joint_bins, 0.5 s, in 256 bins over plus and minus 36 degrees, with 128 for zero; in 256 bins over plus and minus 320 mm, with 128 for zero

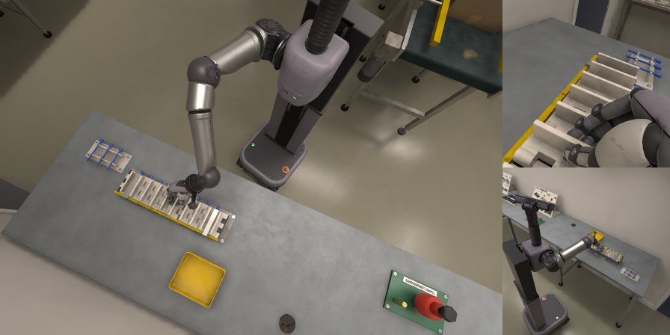R joints 108 8 42 73 70 64 -17, 667 -82 91, 55 15 -82, 24 -97 -2, 2, tips 13 33 105, 20 47 105, 5 47 105, -9 36 47. Torso joints 799. Base. Camera 608 157 912, -25 -13 -96, -62 78 5

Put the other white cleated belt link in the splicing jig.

125 127 127 126 127 127 129 0 127 125 129 128 130 129 128 129 129 128 128 128 128 128 128 128
